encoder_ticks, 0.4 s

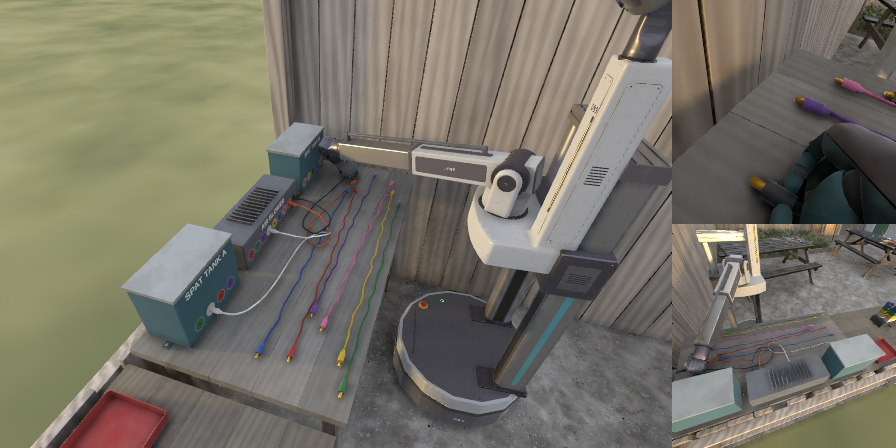R joints 26 79 318 -30 -99 166, 666 -437 -4, 12 -41 -91, -99 2 -14, 0, tips 18 34 103, 19 58 102, 7 34 82, -8 30 74, -17 31 66. Torso joints 662. Base. Camera 417 1093 902, 15 -77 -62, -98 -21 2
2344,2945,318,1702,926,3931,0,18,34,103,19,58,102,7,34,82,-8,30,74,-17,31,66,662,0,0,2048

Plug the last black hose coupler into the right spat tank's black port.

2340,2966,286,1674,959,3837,0,20,46,98,21,48,96,7,32,76,-8,28,68,-16,30,59,662,0,0,2048
